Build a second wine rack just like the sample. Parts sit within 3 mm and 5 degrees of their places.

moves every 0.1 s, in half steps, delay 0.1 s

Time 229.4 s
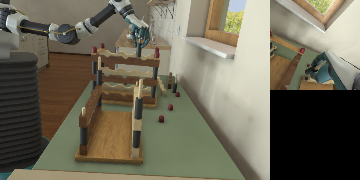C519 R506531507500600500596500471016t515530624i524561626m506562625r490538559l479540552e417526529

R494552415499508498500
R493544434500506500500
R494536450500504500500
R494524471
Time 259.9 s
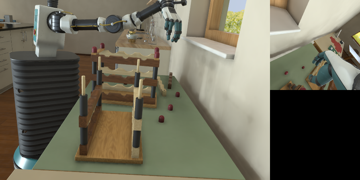C519 R544520512495600501536503407039t515520624i524574626m506574625r490540566l478539559e472510560

B503502512
B505503525
B509505541
B511508554
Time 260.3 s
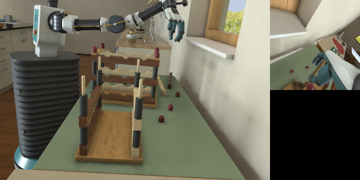C519 R550520524495600502541504409039t515520624i524574626m506574625r490540566l478539559e475510567

B513510563
B515510571
B516510574
B515511574
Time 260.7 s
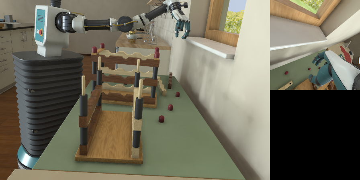C519 R566520570495600500558503419039t515520624i524574626m506574625r490540566l478539559e484510595

B514511570
B513509564
B512507555
B509506543
